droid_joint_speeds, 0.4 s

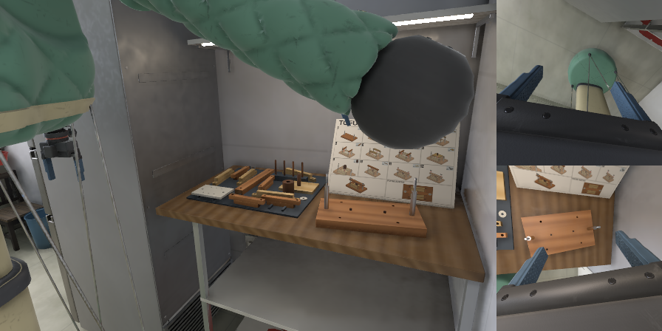R joints -31 56 33 121 42 -86 4, 513 -718 1138, 33 -32 -89, 2 -94 35, 110. L joints 24 61 -70 139 41 -86 74, 366 228 965, 0 0 -100, 0 -100 0, 110. Torso joints 946. Base. Camera -425 -631 1265, 92 27 -28, 26 -96 -5

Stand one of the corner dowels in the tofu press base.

[0.29, -0.02, -0.33, -0.14, 0.10, 0.00, -0.13, 0.00, 0.00, 0.00, 0.00, 0.00, 0.00, 0.00, 0.00, 0.00, 0.001, 0.000, 0.000, 0.000]
